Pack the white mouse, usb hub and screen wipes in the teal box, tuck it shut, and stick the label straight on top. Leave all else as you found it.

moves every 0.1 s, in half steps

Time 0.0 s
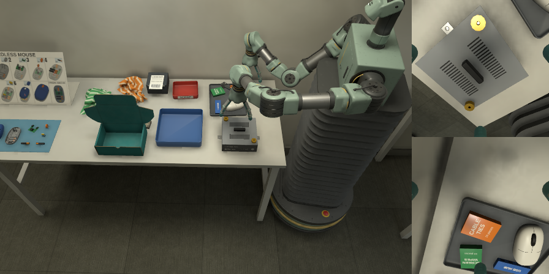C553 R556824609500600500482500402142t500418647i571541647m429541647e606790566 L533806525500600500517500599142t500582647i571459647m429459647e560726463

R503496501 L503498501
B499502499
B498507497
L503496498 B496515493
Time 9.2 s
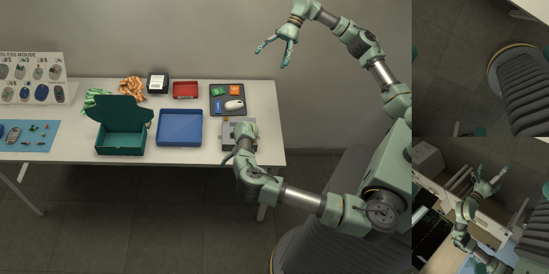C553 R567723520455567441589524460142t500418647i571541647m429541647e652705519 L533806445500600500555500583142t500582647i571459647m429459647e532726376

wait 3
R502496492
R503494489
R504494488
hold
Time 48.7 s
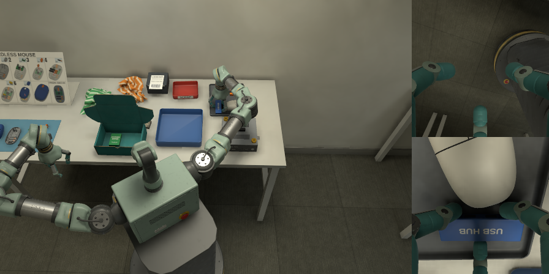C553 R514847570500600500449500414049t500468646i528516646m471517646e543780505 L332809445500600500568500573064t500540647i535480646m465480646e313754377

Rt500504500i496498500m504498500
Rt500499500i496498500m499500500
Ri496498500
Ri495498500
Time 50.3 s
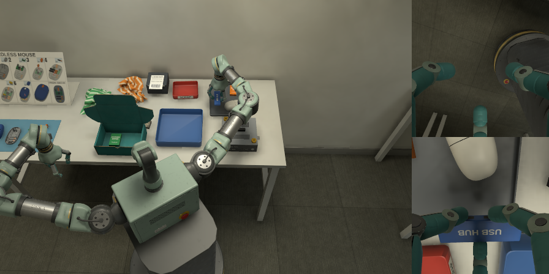C553 R512826568500600500447500415036t500476645i519508645m472516646e543773504 L332809445500600500568500573064t500540647i535480646m465480646e313754377

R399422421499510498500
R376460402499510498500i490502497
R365482394500510500500e485490509
R360494390500508500500e476490514
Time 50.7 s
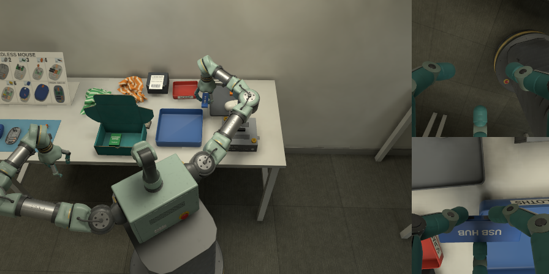C553 R494819554500600500442500418036t500476645i519508645m471516646e543769504 L332809445500600500568500573064t500540647i535480646m465480646e313754377

R359498389500508500500
R359500389498508501500
R359500389498508501500
R359500389498508501500t500504499i490503497
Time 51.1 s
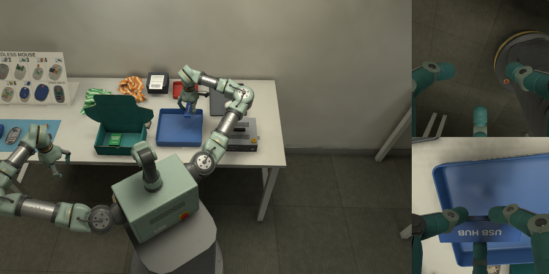C553 R472820538501600500439501421036t500476645i519508645m471516646e537768508 L332809445500600500568500573064t500540647i535480646m465480646e313754377

R359500389498508501500
R359500389498508501500
R360500390499510503500t500504498i492497496m515492495
R356500395499510503500
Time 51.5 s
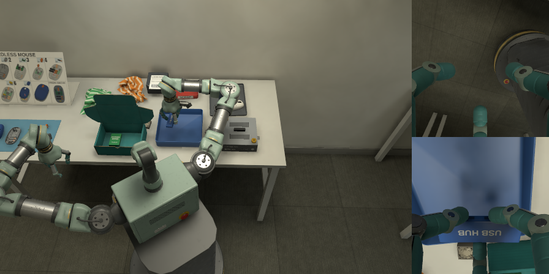C553 R450820521501600500436501423035t500476645i518508644m471516646e522767514 L332809445500600500568500573064t500540647i535480646m465480646e313754377

R352502404499510503500e354492536
R343502421500508500500i492500497e336494530
R338502439500508500500i492501498e327494519
R330502462500508500500
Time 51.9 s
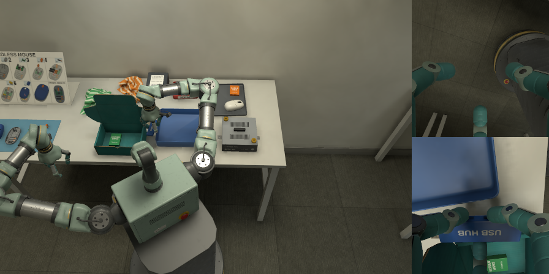C553 R426821509501600500432501426035t500477644i518507644m471516646e499766519 L332809445500600500568500573064t500540647i535480646m465480646e313754377

R328502481499510503500
R325502495499510503500
R325504504499508503500i492502498m514491495
R329504506501508502500
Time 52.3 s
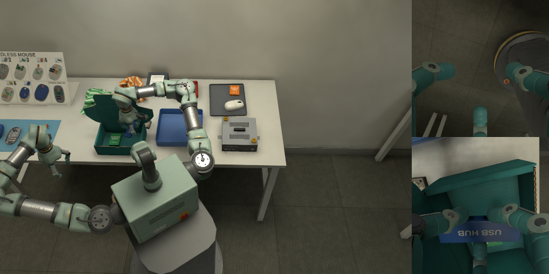C553 R399822508501600499429500430035t500477644i518507644m471516646e472766518 L332809445500600500568500573064t500540647i535480646m465480646e313754377

R336502507501508502500
R361502506
R392500506501506502500
R433500505
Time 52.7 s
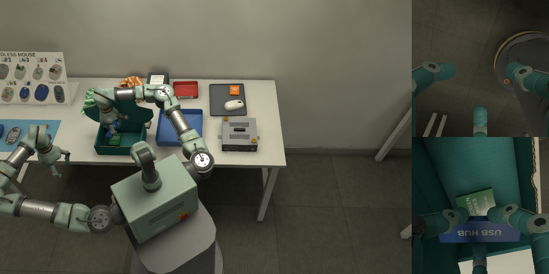C553 R378822509501600499426500432035t500477644i518507644m471516646e450766510 L331809445500600500568500573064t500540647i535480646m465480646e313754377

hold
hold
hold
hold
hold
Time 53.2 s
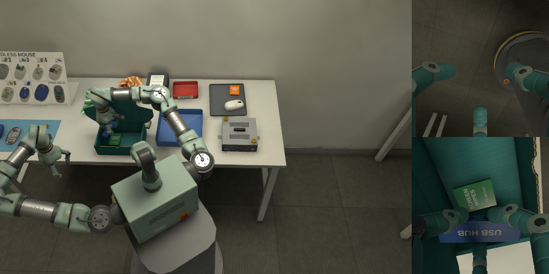C553 R375822510500600500426500433035t500477644i518507644m471516646e446766507 L332809445500600500568500573064t500540647i535480646m465480646e313754377

Ri491503498
hold
R505496501
R507496500
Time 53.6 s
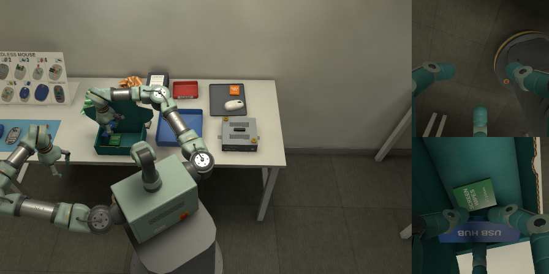C553 R375822510500600500426500433035t500477644i518508644m471516647e446766507 L332809445500600500568500573064t500540647i535480646m465480646e313754377

hold
hold
R504498500
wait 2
R506502499500490500500
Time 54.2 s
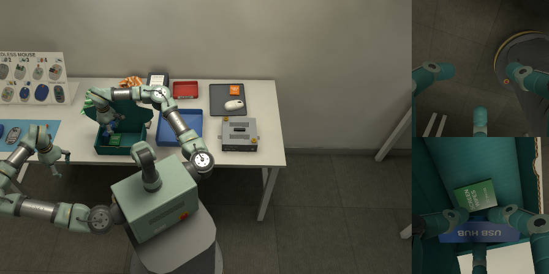C553 R375822510500600500426500433035t500477644i518508644m471516647e446766508 L332809445500600500568500573064t500540647i535480646m465480646e313754377

R509510499500480500500
R511532498500472500500i493499497m515493495
R511556498500472500500
R508576498500480500500
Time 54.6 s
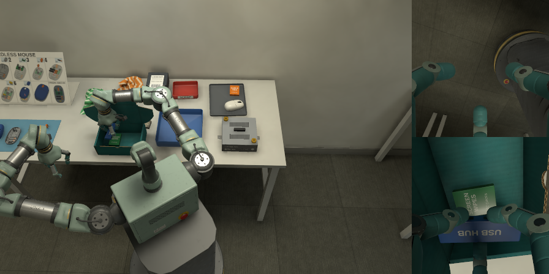C553 R376828510500600500435500424035t500477644i518506644m471516647e447768509 L332809445500600500568500573064t500540647i535480646m465480646e313754377

R506584499m515492495
R504576500
R504562500i493501498m514491495
R503548498
